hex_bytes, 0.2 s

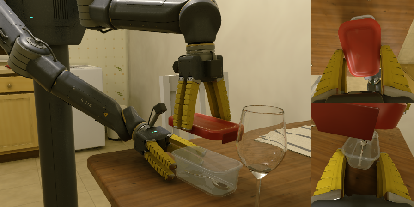R 77 281 677, 66 25 -71, -73 0 -68, 86. L 107 176 660, 5 100 -6, -83 0 -56, 93. Camera 308, 0 19 98, 100 1 0

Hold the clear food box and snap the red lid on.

7FB8257ED7E77FD80638981F89481281D8016F23F0
